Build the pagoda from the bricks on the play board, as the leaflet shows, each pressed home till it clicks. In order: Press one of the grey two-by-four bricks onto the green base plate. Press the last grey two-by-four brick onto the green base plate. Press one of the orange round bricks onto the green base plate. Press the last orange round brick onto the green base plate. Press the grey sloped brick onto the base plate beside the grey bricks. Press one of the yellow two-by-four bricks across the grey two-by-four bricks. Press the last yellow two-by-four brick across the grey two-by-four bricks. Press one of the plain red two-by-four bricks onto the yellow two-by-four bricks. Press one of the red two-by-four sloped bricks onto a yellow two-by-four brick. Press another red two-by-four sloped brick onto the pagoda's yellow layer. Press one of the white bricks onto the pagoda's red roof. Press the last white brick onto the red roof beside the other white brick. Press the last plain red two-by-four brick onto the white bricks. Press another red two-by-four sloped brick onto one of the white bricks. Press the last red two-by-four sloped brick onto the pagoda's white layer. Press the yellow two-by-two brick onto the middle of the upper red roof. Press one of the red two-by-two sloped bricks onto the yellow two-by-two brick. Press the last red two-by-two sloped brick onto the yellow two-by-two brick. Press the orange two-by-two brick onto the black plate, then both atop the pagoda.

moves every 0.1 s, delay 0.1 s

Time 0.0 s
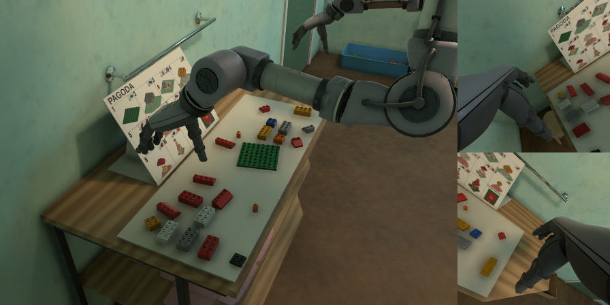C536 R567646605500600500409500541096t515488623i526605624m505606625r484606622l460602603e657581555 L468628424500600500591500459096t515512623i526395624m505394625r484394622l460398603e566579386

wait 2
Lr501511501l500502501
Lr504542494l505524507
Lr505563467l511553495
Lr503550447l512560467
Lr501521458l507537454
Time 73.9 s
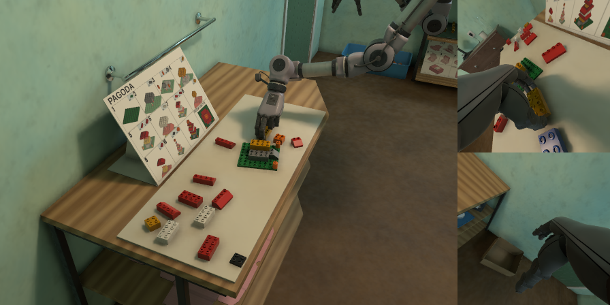C536 R626650723503600509408499540096t515488623i526605624m505606625r484606622l460602603e705645675 L525700555500600500539500592062t515492624i524415625m505415625r489460566l473463559e615636566

Lt500488500i500505500m500505500r500500499
Lt501474497i499511499m500510498r500500497l500500498
Lt502464493i499516498m500515497
Lt503466493i499517498m500516497r500500497l500500497
Lt504466492i499518498m500518496r500500497
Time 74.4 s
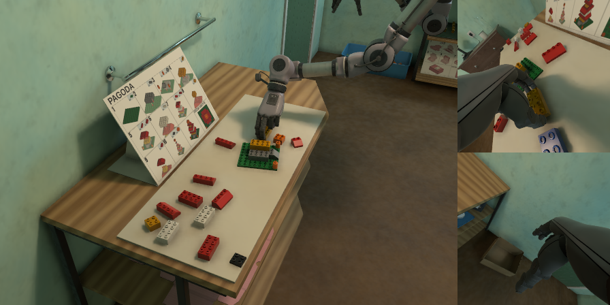C536 R626650723503600509408499540096t515488623i526605624m505606625r484606622l460602603e705645675 L525700555500600500539500592058t514489625i524417625m505416625r489460563l473463558e615636566

Ll500500498
L500499500r500500497l500500498
L500497500
L500491500r500499497l500499498
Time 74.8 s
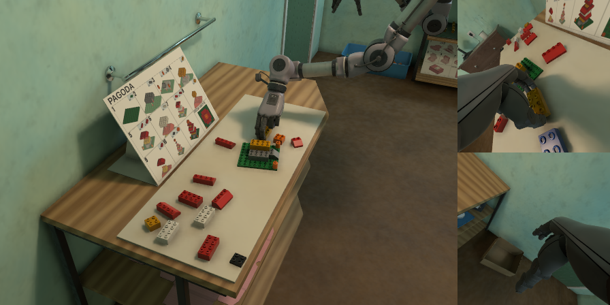C536 R626650723503600509408499540096t515488623i526605624m505606625r484606622l460602603e705645675 L525700555500600500539500592058t515489624i524417625m505416625r489460560l473463555e615636566

L500482499500501500500
L498471493500508500500
L495464481500519500500r500499499l500499498
L494463470500529500500
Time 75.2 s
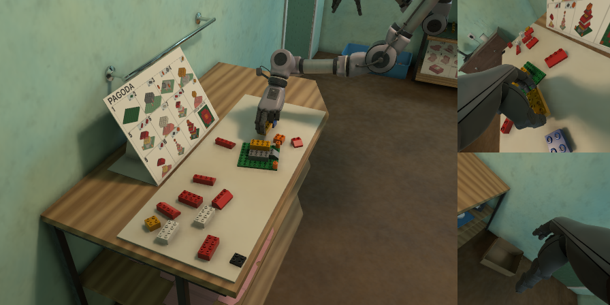C536 R626649723503600509408499540096t515488623i526605624m505606625r484606622l460602603e705645675 L525693554500600500543500590058t515489624i524417625m505416625r488459557l473462553e617637563

L493469465500535500500
L493479465500538500500
L492489464500539500500r500499499l500499499
L492497463501539500500
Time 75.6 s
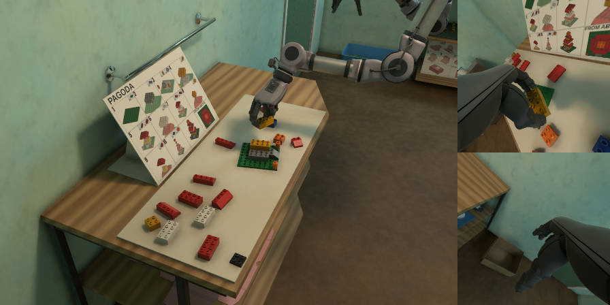C536 R626650723503600509408499540096t515488623i526605624m505606625r484606622l460602603e705645675 L522680541500600499579500561058t515489624i524417625m505416625r488458556l472461551e623635541

L492501464501538500500
L493504466501535500500
L493508469501531501500
L495512476501524501500
